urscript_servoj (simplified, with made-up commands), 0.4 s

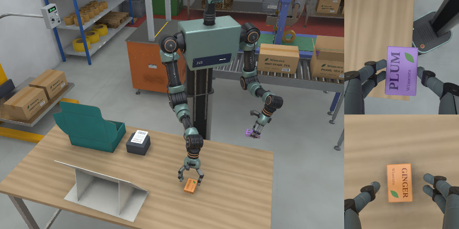R joints 15 -3 70 -15 -70 128, 561 -253 53, 27 -18 -95, -56 -83 0, 78, tips 0 -48 146, 12 47 147, -12 47 147. L joints -2 6 108 27 -109 -22, 387 187 149, -8 -34 -94, -86 49 -11, 50, tips 0 34 145, 12 -33 146, -12 -33 146. Torso joints 881. Base. Camera 1516 -527 1297, -77 15 -62, 23 97 -4
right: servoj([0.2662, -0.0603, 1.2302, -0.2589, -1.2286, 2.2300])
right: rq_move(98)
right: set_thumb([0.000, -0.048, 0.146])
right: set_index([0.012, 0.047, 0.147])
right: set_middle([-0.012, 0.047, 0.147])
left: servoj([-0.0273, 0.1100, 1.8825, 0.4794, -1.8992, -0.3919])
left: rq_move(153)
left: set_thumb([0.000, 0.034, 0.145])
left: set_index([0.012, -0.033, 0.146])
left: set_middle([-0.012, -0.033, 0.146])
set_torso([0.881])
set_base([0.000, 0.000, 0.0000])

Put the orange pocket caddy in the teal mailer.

right: servoj([0.2880, -0.0560, 1.1047, -0.2646, -1.1261, 2.2582])
right: rq_move(97)
right: set_thumb([0.000, -0.048, 0.145])
left: rq_move(184)
left: set_thumb([0.000, 0.023, 0.143])
left: set_index([0.012, -0.025, 0.145])
left: set_middle([-0.012, -0.023, 0.144])
set_base([0.000, 0.000, 0.0001])
